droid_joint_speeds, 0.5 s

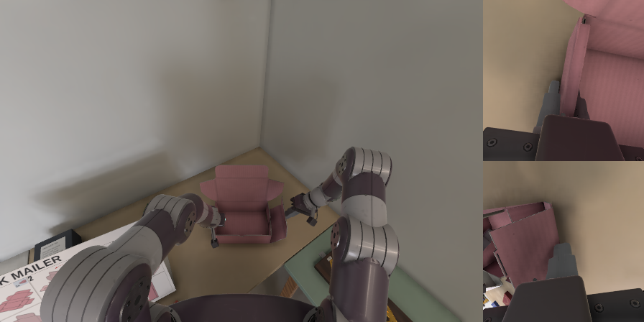R joints 17 59 0 100 55 41 -65, 478 -192 73, 8 53 -84, 1 -84 -54, 0. L joints -13 13 90 52 -75 6 87, 471 116 20, 41 0 -91, 1 -100 0, 13. Torso joints 744. Base. Camera 21 0 824, 72 0 -69, 1 -100 0

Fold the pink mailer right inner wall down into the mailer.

[0.00, 0.00, 0.00, 0.00, 0.00, 0.00, 0.00, 1.00, 0.00, 0.00, 0.00, 0.00, 0.00, 0.00, 0.00, 0.96, 0.000, 0.000, 0.000, 0.000]
